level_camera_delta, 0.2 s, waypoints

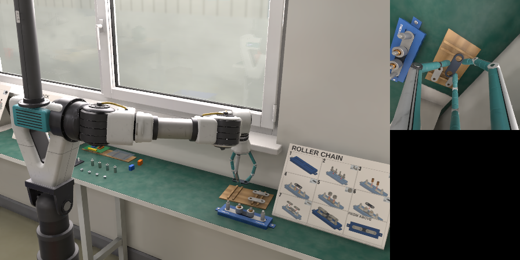R 206 814 1547, 4 100 7, 43 -8 90, 36, tips 0 -20 199, 23 14 200, -23 14 200. Base. Camera 893, 0 35 94, 100 -1 0

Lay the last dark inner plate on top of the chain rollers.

R504488393503504499486t500508498i498494499m502496499 B501500500
